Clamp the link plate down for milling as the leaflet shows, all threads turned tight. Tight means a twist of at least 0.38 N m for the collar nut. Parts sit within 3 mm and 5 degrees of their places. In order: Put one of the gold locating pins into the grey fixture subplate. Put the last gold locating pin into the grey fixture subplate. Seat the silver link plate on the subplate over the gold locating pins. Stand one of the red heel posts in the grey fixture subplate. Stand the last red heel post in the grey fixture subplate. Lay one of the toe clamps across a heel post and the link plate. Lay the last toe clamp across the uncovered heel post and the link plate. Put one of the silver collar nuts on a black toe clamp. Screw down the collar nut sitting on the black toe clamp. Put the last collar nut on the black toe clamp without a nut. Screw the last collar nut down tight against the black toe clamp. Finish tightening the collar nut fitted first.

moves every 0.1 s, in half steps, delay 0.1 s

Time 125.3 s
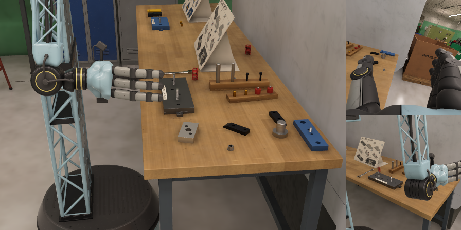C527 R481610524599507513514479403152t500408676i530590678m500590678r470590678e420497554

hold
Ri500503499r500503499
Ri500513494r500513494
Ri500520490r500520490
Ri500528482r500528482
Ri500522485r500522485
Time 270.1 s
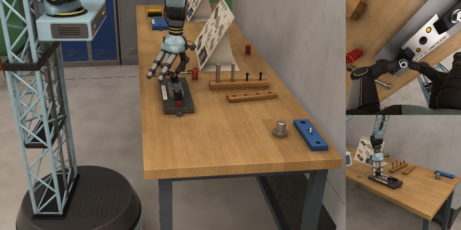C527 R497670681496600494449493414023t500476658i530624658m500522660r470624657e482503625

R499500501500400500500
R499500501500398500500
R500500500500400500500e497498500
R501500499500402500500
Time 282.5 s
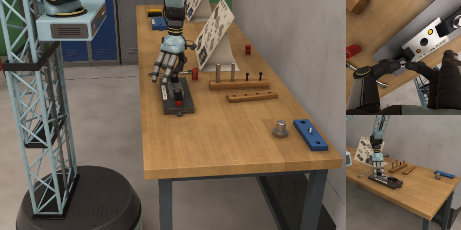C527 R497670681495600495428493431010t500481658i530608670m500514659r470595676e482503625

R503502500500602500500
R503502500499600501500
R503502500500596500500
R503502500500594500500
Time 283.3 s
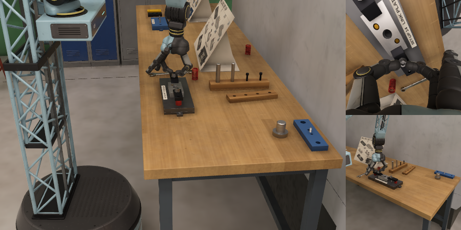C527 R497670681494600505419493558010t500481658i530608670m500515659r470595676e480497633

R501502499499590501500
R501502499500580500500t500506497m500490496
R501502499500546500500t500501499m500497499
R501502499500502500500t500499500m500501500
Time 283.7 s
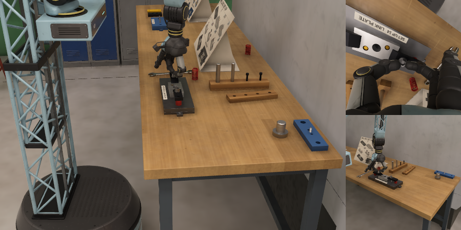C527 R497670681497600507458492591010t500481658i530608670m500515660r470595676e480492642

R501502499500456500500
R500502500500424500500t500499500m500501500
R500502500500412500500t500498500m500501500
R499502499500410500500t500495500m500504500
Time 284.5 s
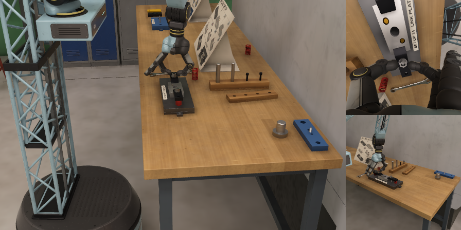C527 R497670681493600500400493503025t500475657i530615665m500523660r470610669e481501628

R500500500500404500500t500501500i500509492r500512491e503518480
R501500499501402499500r500511491
R499500499501402499500i500504496
R500500500500400500500i500505496r500504496
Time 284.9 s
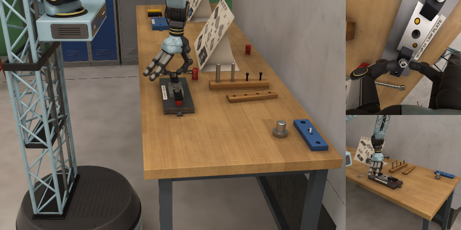C527 R497670680495600496422493438024t500475657i530620661m500523660r470621660e482503625

R501500501500400500500i500503497r500504496
R500500500500400500500i500505496e502506496
R499500499500400500500i500502498r500503497
R500500500500400500500
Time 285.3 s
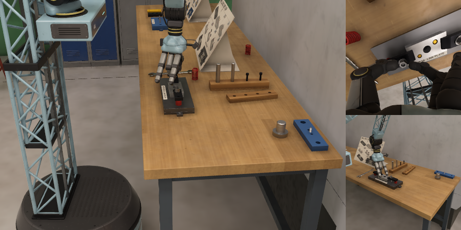C527 R497671680499600493484493402024t500476657i530624657m500523660r470621660e482504624

R501500501500400500500
R500500500500402500500r500503497e497496500
R500500500500404500500
R500500500501406501500r500503497
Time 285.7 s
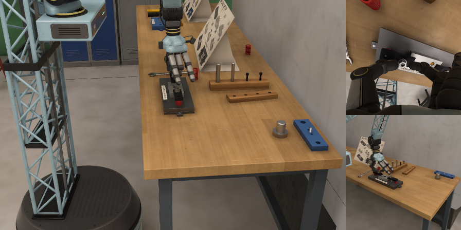C527 R498671680504600494552493415024t500476657i530624657m500523660r470619662e482503625

R500498500501408501500r500503497
R500498500500410500500r500503497e494490503
R500500500501412499500r500503497
R500500500501414499500r500503497
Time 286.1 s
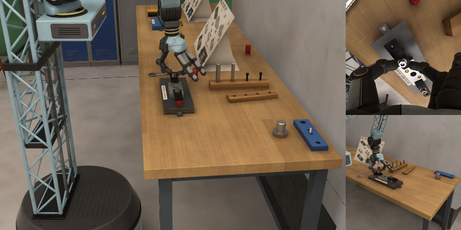C527 R498671681506600498593493465024t500476657i530624657m500523660r470617664e481501626

R500500500500416500500
R499500501500418500500r500505496e495486515
R500500500500422500500
R499498499500424500500e495486515
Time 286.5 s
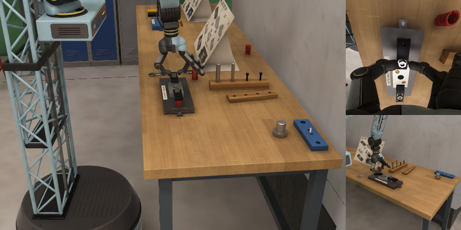C527 R498671681507600502597493524024t500476657i530624657m500523660r470618663e480498630

R500498500500424500500t500502500m500499500r500506494
R500500500500428500500t500505500m500496500e500488520
R500500500500432500500
R500500500501436501500m500496500
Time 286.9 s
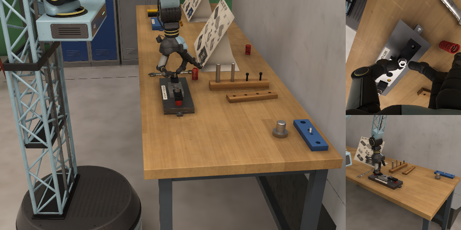C527 R497670681505600505572493569018t500479657i530624657m500520660r470620661e480495634

R501500501500454500500t500498500m500496500e501488530
R501500501500480500500m500496500
Rm500496500
Rt500502499i500499501m500498499r500505496
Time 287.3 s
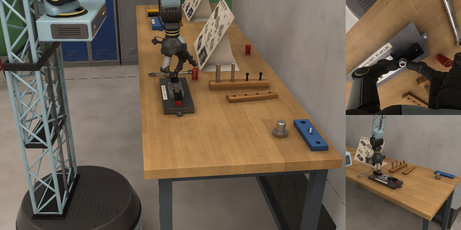C527 R498670681504600506556493583015t500477658i530624657m500516660r470619662e479494638

Rt500507497i500494505m500492495r500502498
Rt500512495i500493506m500485491r500498501
Rt500513494i500493506m500482489r500494505
Rt500511494i500492506m500484491r500494505
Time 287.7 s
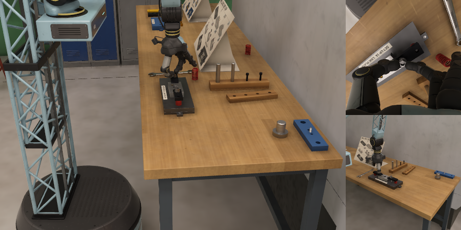C527 R498670681504600506556493583011t500480657i530619662m500514658r470615666e480494638

R500500500500502500500t500512494i500492506m500482490r500496503
R500500500500520500500t500512494i500492506r500496503e500508480
R500500500500546500500i500492505
R500502500500564500500i500492505m500482490r500497502e502514473
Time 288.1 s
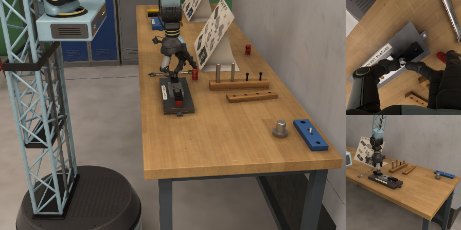C527 R498670681504600505568493573010t500481657i530610669m500514659r470610669e479494635

R500502500500570500500
R500502500500574500500i500493504
R500502500500576500500e502518476
R500502500500578500500r500499501
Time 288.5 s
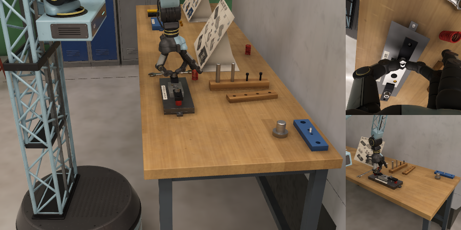C527 R498670681506600502596493529010t500481657i530601674m500514659r470608670e480497631

R500502500500580500500
R501502501500582500500i500498501m500483491r500499500e506518480
R501502501500584500500
R501502501500588500500
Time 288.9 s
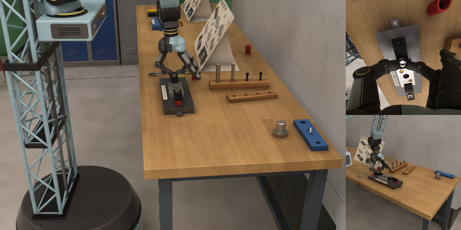C527 R497670680507600498595493471010t500481658i530599675m500514659r470604673e480500627

R501502501500590500500e507518487
R501502501500592500500t500511494i500498500m500484492
R501502501500592500500m500485492r500506496
R501504501499594501500i500498501e507514493
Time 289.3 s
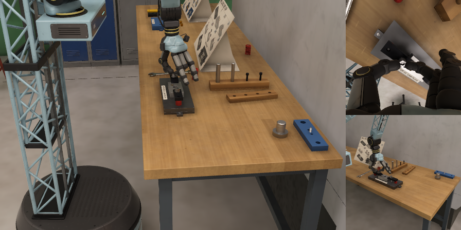C527 R497670680504600495557493418010t500481658i530597675m500514659r470601674e481502625

R501504501499596501500i500498501
R501502501500598500500
R501504501500600500500e504508496
R503504500500602500500
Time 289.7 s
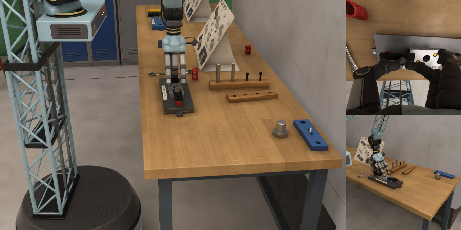C527 R497670680499600493491493401010t500481657i530595676m500514659r470602674e482504624

R503502500500602500500
R503502500500602500500e500502500
R503504500500600500500
R503504500500598500500e500500500
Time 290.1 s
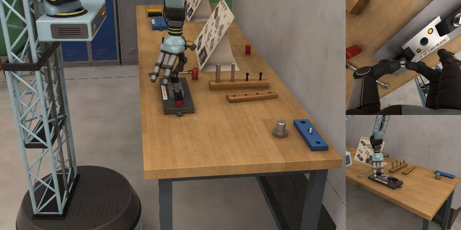C527 R497670681495600496427493432010t500481657i530595676m500514659r470602674e482504624

R503504500499598501500
R503502500499598501500
R503502500500596500500
R501504499499594499500e497488511
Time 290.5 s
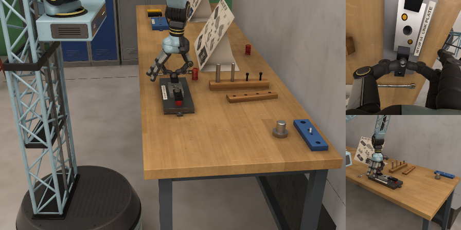C527 R497670681493600500400493496010t500481657i530595676m500515659r470602674e481502626

R501502499500592500500
R501502499500590500500
R501504499500588500500
R501504499499586501500
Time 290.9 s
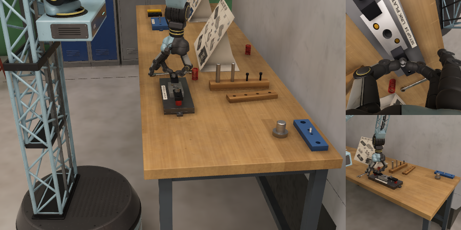C527 R497670681494600504418493557010t500481657i530595676m500515659r470602674e480498630

R501502499499584501500t500509495m500485493
R501502499500580500500t500508495m500488494
R501502499500552500500t500503498m500495498r500502499
R501502499500514500500t500499500m500499500r500501500
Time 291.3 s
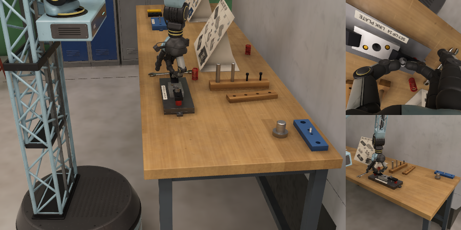C527 R497670681497600507458493590010t500481657i530595676m500514659r470602674e480494638

R501504499500470500500m500501500
R500504500500436500500t500499500m500501500
R499502499500418500500t500498500m500501500r500499500
R499502499500412500500t500497500i500505497m500503500r500504498
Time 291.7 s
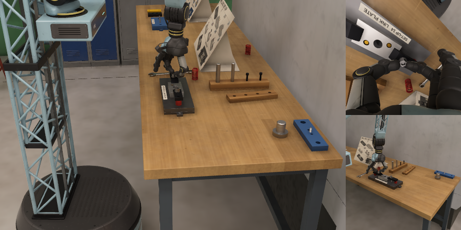C527 R497671681495600505429493570013t500480657i530595676m500517659r470602674e480497632

R500502500500410500500t500494500i500512494m500506500r500509494
R500502500500408500500i500519489m500506501r500515490
R501500499500408500500t500497501i500520488r500516488
R500500500500406500500t500500501i500516489m500501501r500511492
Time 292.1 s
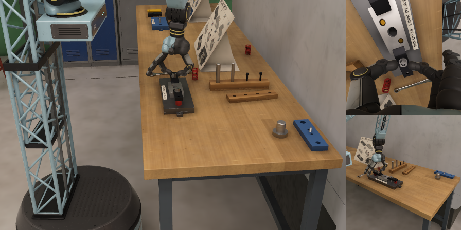C527 R497671681493600501401493512024t500475657i530612667m500522660r470616665e481501626

R500500500501404499500i500511491r500506495
R500500500501404499500t500501500i500506495r500505496e503516483
R500500500500404500500i500505496r500505496
R500500500500404500500
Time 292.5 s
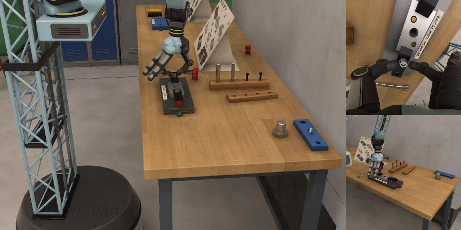C527 R497671680494600496416493445023t500476658i530622660m500522660r470622659e482505623

R500500500500402500500r500502498
R500500500500402500500
R500500500500400500500e500504497
R500500500500400500500
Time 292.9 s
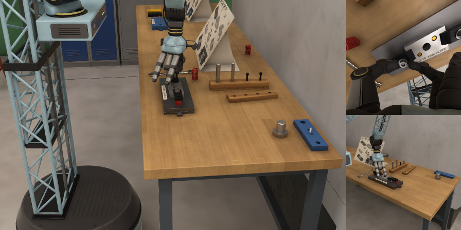C527 R497671681498600493473493404023t500476658i530623659m500522660r470624657e482505623

R499500499500400500500
R500498500500402500500
R500500500500404500500e497494500
R500500500501406501500
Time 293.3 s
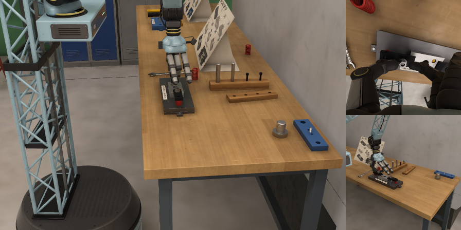C527 R498671681503600493543493410023t500476658i530623659m500522660r470624657e482504624

R500500500501406501500
R500498500501408499500
R499500501501410499500e496488507
R500500500500412500500
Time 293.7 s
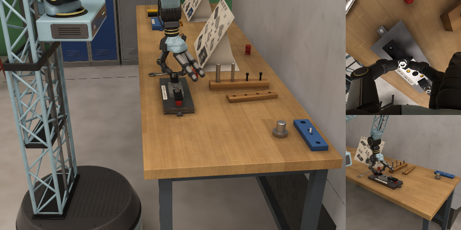C527 R497671681506600497590493456023t500476658i530623659m500522660r470624657e481502625

R500500500500416500500e496488510
R501500501500418500500
R500500500500420500500e495486513
R500498500500422500500
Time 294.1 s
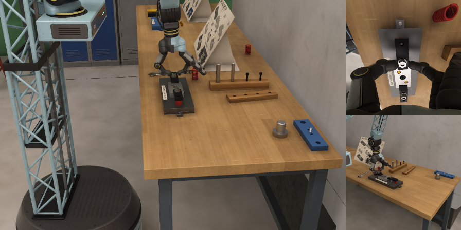C527 R498671681507600501599493516023t500476658i530623659m500522660r470624657e480499629

R500498500500422500500e497484520
R500498500500424500500t500503500i500502498m500496500
R500500500501428501500t500505500m500495500e499488520
R500502500501430501500m500495500
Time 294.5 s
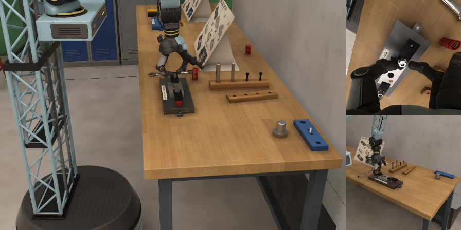C527 R498671681505600505576493565019t500477658i530622659m500520660r470624657e480496633

R500500500500442500500t500504500m500495500e501486533
R501500499500468500500t500500499i500502498m500497498
R501500501500490500500t500504497i500499500m500490494r500495504
R500500500t500509494i500496503m500484490r500493506
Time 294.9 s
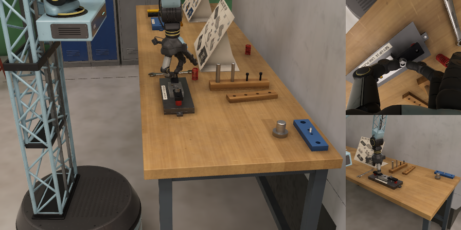C527 R498671681504600506556493583013t500479658i530621660m500515659r470624658e480494637

Rt500511493i500493506m500483490r500493506
Rt500512494i500494505m500482491r500492506
R500500500500502500500t500513494i500495503r500492506
R500500500500512500500i500496503r500492506e500504492
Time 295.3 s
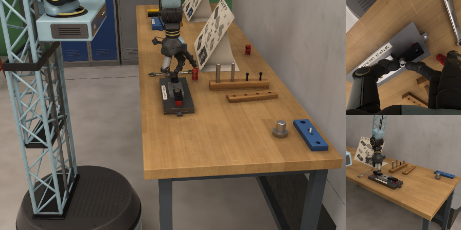C527 R498671681504600506556493583010t500480657i530611668m500514659r470614665e480494637

R500500500500536500500i500497502r500492505e501510477
R500502500500558500500r500492505
R500502500500568500500t500512493m500483491r500493504e501514475
R500502500500572500500t500511494m500484492r500492504
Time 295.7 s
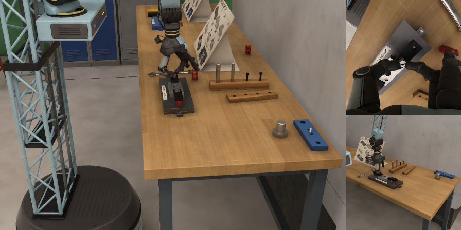C527 R498671681505600504581493558010t500481658i530608670m500514659r470605671e480496633

R500502500500576500500i500498501m500485492
R500502500500578500500t500510494r500494503e505518476
R499502501500580500500i500498501m500486493r500494503
R500502503500582500500i500497502e506520478
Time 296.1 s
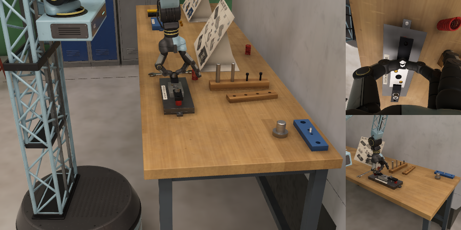C527 R498671681507600501600493507010t500481658i530606671m500514659r470598675e480499628

R500502503500584500500i500497502
R501502501500588500500
R501502501500590500500i500499500e507518487
R501502501499590501500
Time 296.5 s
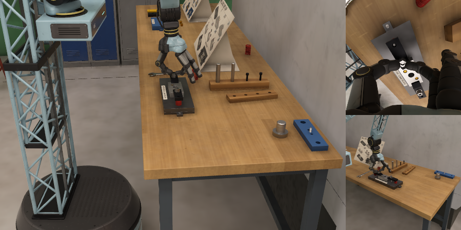C527 R497671680506600497585493447010t500481658i530603673m500514659r470595676e481502625

R501502501499592501500e507516490
R501502501500594500500i500497501m500487493
R503502503500596500500i500496502
R503502503500598500500i500495502e506512494
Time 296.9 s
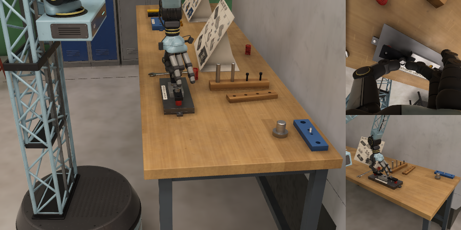C527 R497671680502600494533493406010t500481658i530601674m500514659r470595676e482504624

R503502503499600499500i500495502m500486493
R504502502499602499500
R503502500500602500500t500510494i500497501e500506494
R503502500500602500500
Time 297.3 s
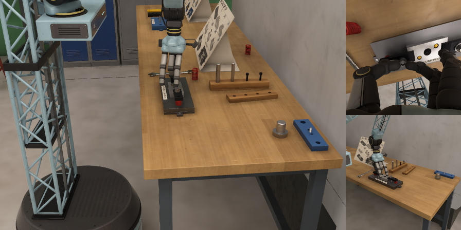C527 R497671681497600493462493408010t500481658i530596676m500514659r470595676e482505623

R503502500500602500500
R503502500500600500500
R503502500500598500500
R504502499500598500500e497496500
